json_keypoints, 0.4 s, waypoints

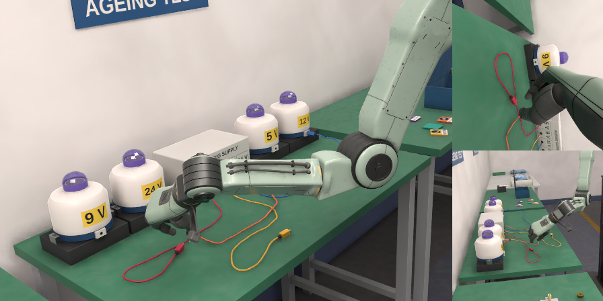R 506 365 871, 25 -56 -79, 91 40 0, 13, tips 19 34 149, 21 79 150, 8 52 90, -13 49 80. Base. Camera -344 1059 1446, 66 -67 -34, -73 -68 -8
{"arm": {"points": [475.7, 432.5, 965.3, 490.7, 358.3, 870.8, 520.8, 371.5, 870.9], "thumb": [19.3, 33.6, 148.7], "index": [20.7, 78.7, 150.0], "middle": [8.3, 52.5, 89.5], "ring": [-13.3, 48.6, 79.6]}, "base": [0.0, 0.0, 0.000]}

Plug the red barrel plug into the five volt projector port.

{"arm": {"points": [501.7, 428.4, 912.5, 516.8, 354.2, 818.0, 546.7, 367.5, 818.1], "thumb": [19.2, 33.1, 148.7], "index": [20.2, 78.6, 150.0], "middle": [8.3, 52.5, 89.7], "ring": [-13.3, 48.5, 79.4]}}
